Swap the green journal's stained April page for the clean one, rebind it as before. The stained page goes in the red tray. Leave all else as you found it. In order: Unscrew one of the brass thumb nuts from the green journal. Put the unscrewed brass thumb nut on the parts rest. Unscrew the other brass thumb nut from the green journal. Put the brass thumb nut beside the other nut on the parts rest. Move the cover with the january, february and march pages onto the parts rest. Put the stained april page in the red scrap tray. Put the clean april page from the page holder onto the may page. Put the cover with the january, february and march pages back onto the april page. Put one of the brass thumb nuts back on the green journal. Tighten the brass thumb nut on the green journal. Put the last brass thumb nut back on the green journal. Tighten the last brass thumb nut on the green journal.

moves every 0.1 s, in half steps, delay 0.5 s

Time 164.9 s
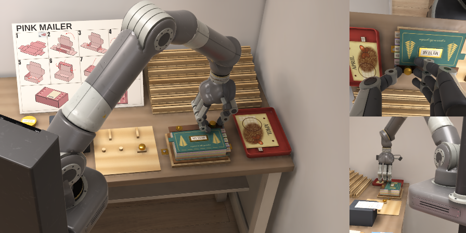C543 R551820593500600500402500482027t500474676i530524678m500524678r470524678e497694533

Rt500502499i500501500m500499500r500501500
Rt500504498i500499500m500498499r500499500
Rt500507497i500498499m500496498r500498499
Rt500508497
R500500500500504500500t500508497i500497499m500495498r500497499
R498500500500542500500
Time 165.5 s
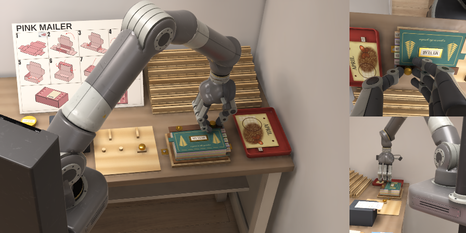C543 R551820593500600500402500483019t500478676i530519678m500521678r470519678e497694533

R498500500500588500500m500494499
R498500500500608500500t500507498
R498500500500610500500e470500530
R498500501500612500500i500499500m500493498r500499500
R498500501500612500500
